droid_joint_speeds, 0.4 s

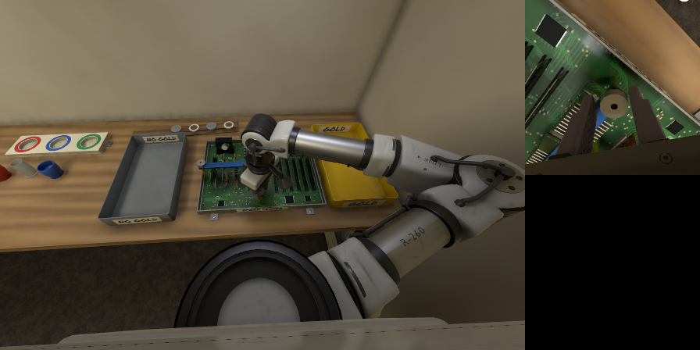R joints 72 96 -91 140 -86 85 -167, 555 -9 894, 0 0 -100, -81 58 0, 34. Torso joints 629. Base. Head -2 54. Camera 243 -3 1410, 58 -2 -81, -4 -100 0

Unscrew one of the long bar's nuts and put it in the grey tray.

[0.00, 0.02, -0.01, 0.00, 0.01, -0.02, 0.50, 0.69, 0.000, 0.000, 0.000, 0.000, 0.00, 0.00]
